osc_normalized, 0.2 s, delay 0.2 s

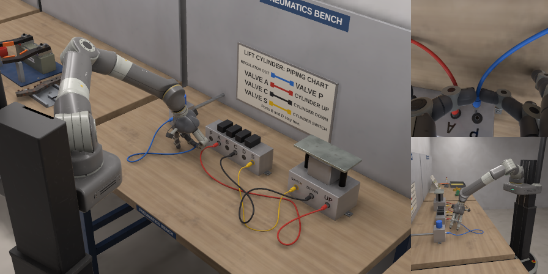R 712 17 46, 26 -24 -94, 25 95 -17, 2, tips 0 -17 158, 30 94 177, 0 9 161, -30 93 176. Base. Camera -958 -1121 1401, 70 46 -54, 55 -84 0

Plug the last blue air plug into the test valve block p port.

[0.030, -0.006, -0.005, -0.002, -0.057, 0.026, 1.00, 0.000, 0.012, -0.003, 0.000, 0.000, 0.000, 0.000, -0.015, -0.009, 0.000, 0.000, 0.000, 0.000, 0.000, 0.000]
